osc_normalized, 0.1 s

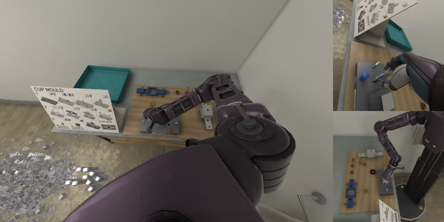R 391 -68 111, 2 1 -100, 95 31 2, 28, tips 12 18 104, 21 59 105, 5 58 105, -9 36 49, -19 35 44. Base. Head -28 62. Camera 108 -33 722, 41 -22 -88, -47 -88 0

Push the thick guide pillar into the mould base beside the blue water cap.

[0.000, 0.000, 0.000, 0.000, 0.000, 0.000, 0.20, 0.000, 0.000, 0.000, 0.000, 0.000, 0.000, 0.000, 0.000, 0.000, 0.000, -0.008, 0.013, 0.005, -0.001, 0.012, 0.000, 0.000, 0.000, 0.000, 0.000]
